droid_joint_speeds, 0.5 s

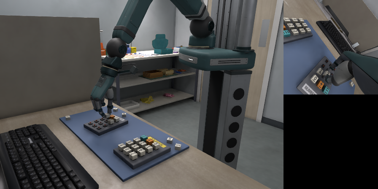R joints -27 48 99 8 -9, 559 270 65, -14 -18 -97, 80 56 -22, 5, tips 15 31 125, 16 59 126, 7 45 66. Torso joints 638. Camera 586 1008 365, -21 -93 -30, -98 22 0

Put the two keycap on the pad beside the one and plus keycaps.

[0.01, 0.01, 0.00, -0.02, 0.00, 1.00, 0.000, 0.000, 0.000, 0.000, 0.000, 0.000, 0.000, 0.000, 0.000, 0.000]
